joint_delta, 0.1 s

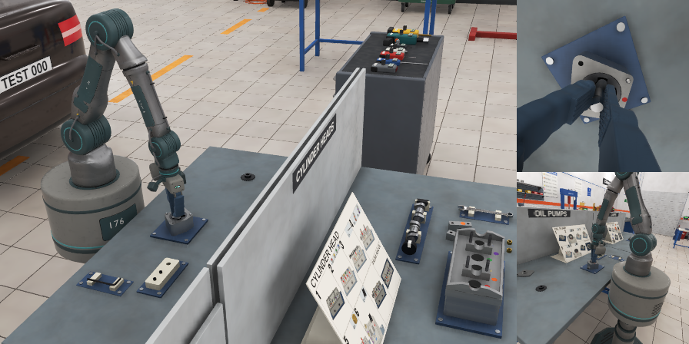R joints -16 21 141 9 17 -67, 358 105 66, 1 5 -100, -96 27 0, 12. Torso joints 207. Base. Camera 1766 -833 1076, -65 60 -46, 70 72 -4

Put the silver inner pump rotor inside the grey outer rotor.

R500502501501497499489 B500500500
